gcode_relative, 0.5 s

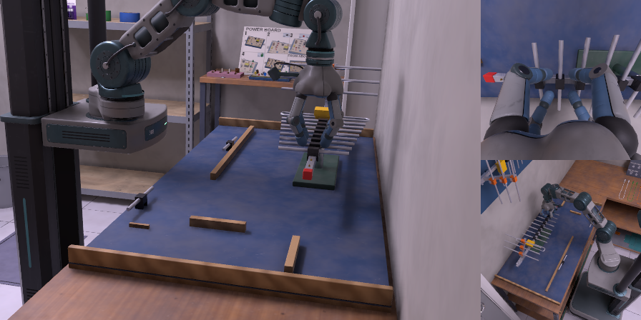R 634 -226 150, 1 0 -100, 70 72 0, 47, tips 0 -33 157, 33 0 157, 0 33 157, -33 0 157. Base. Camera 696 -1388 445, -18 94 -29, 98 20 3

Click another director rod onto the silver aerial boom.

G91 G1 X-72.6 Y64.4 Z27.6 A0.2 B0.1 C-1.2 S48.9
